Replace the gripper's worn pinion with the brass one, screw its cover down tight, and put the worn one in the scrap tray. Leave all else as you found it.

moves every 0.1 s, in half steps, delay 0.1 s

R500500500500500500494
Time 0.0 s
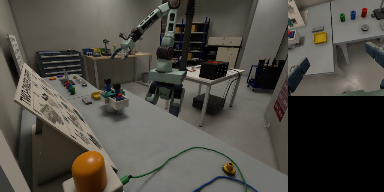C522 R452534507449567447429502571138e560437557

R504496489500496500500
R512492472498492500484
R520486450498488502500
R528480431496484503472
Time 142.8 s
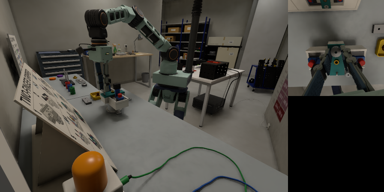C522 R457551400500600500422500562025e489468481

R500514500
R500514500
hold
hold
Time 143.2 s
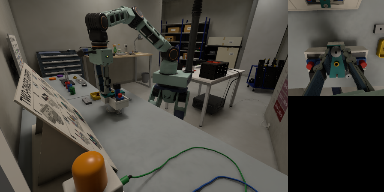C522 R457553400500600500422500562025e489468481

R500504500500546500500
R500504500500590500500
R500504500500606500500
R500504500500612500500
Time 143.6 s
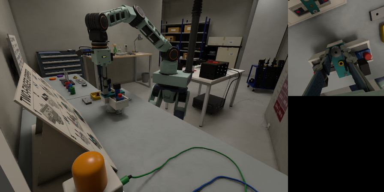C522 R458553400500600500454500589025e490467480

R500504500500612500500
R500504500500612500500
R500504500500612500500
R498504500500612500500
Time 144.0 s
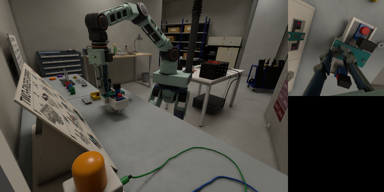C522 R458553400500600500535500594025e495464477

R498504500500610500500e514492488
R498504500500610502500
R500504500502610500500
R498504500502612500500
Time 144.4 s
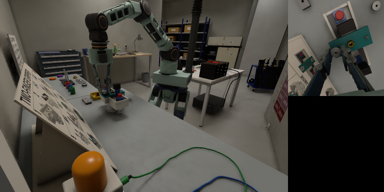C522 R458554400500600500596500529025e500461474

R500504500500610502500
R500504500500608500500
R500504500502610500500
R500504500502610500500
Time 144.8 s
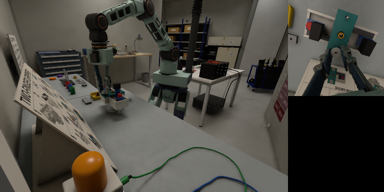C522 R458554400500600500586500449025e505460470

R500504500500610500500
R500504500500610500500e514498488
R500504500500610500500
R500504500500610500500
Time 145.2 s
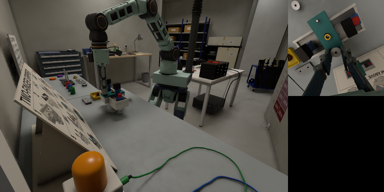C522 R457554400500600500521500402025e509459467

R500504500500610500500
R500504500500610500500
R500504500500612500500
R500504500500610500500
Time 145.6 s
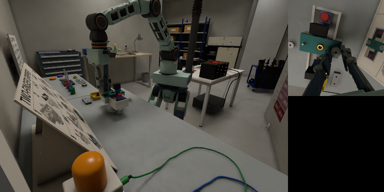C522 R458554400500600500451500413025e512459465

R500504500500610500500
R500504500500612500500
R498504500500610500500
R498504500500602500500
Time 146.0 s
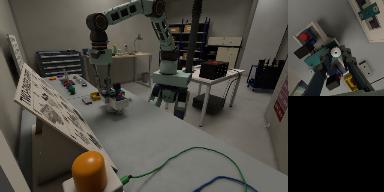C522 R458554400500600500403500475025e516459461

R498504500500566500500e505504493
R498504498500526500500
hold
hold
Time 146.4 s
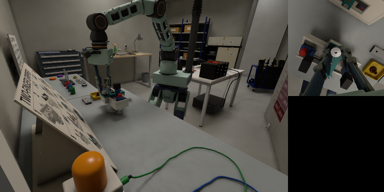C522 R458554400500600500401500515025e518460459

R500500500
hold
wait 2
R500502498500500500514
R500502498500500500510
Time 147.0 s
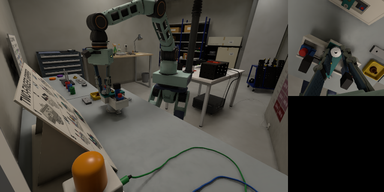C522 R458554400500600500401500515025e518460459

hold
hold
R500498502500498500500
R498500502500464500500
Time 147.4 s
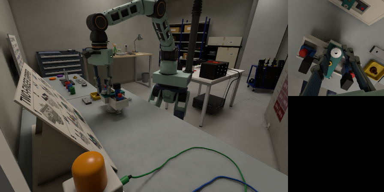C522 R458554400500600500401500514035e518460459

R498502500500420500500
R498502500500396500500
R500500500500390500500
R502500500500390500500
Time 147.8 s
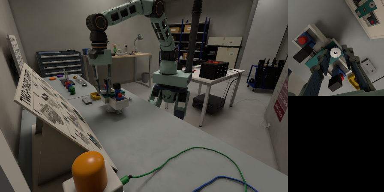C522 R457554400500600500410500456035e515459462

R500500500500390500500
R500500500500390500500
R500500500500390500500
R500500500500392500500
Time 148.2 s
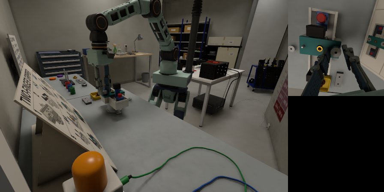C522 R457554400500600500472500404035e511459465

R500500500500390500500
R500500500500388500500
R500500500502392500500
R500500500502392500500e474506516
